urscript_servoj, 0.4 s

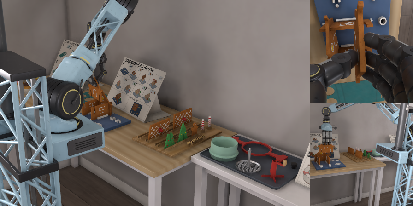R joints -17 51 51 87 -38 63 -103, 530 561 229, -8 0 -100, -100 3 8, 2, tips 0 -15 175, 30 10 178, 0 10 178, -30 11 178. Torso joints 577. Camera -539 -1314 908, 58 73 -35, 79 -62 1
servoj([-0.2983, 0.8911, 0.8905, 1.5261, -0.6562, 1.1069, -1.7891])
rq_move(252)
set_thumb([0.000, -0.015, 0.175])
set_index([0.030, 0.010, 0.178])
set_middle([0.000, 0.010, 0.178])
set_ring([-0.030, 0.011, 0.178])
set_torso([0.577])

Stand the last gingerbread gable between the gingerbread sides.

servoj([-0.3424, 0.9319, 0.9103, 1.5222, -0.7057, 1.0998, -1.8285])
rq_move(255)
set_thumb([0.000, 0.008, 0.164])
set_index([0.030, -0.002, 0.172])
set_middle([0.000, -0.002, 0.173])
set_ring([-0.030, -0.001, 0.173])
